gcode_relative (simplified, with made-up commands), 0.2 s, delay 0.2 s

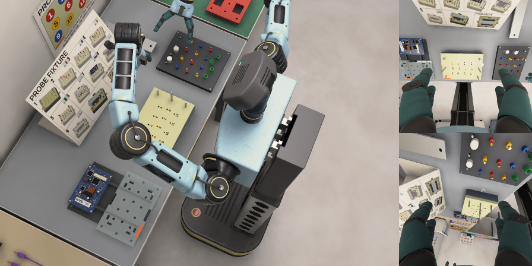R 450 -296 197, 6 60 -79, -98 -13 -18, 112, tips 19 -66 131, 19 66 131, -19 66 131, -19 -66 131. L 456 -23 339, 0 0 -100, 0 -100 0, 112, tips 19 66 131, 19 -66 131, -19 -66 131, -19 66 131. Base. Camera 11 568 1672, 12 -34 -93, -91 -42 4

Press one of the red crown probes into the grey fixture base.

T1 G91 G1 X-9.6 Y-14.7 Z-8.9 A-1.4 B2.4 C-2.1 S111.7
